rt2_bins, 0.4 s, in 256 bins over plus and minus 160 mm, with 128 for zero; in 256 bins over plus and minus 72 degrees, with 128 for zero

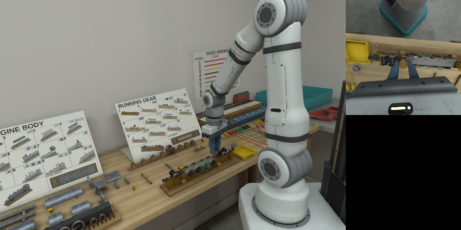R 238 -250 947, 0 0 -100, 66 75 0, 24. Base. Camera 289 590 1403, 13 -94 -33, -99 -11 -9

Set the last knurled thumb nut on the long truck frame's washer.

0 128 128 127 128 128 127 177 128 128 128
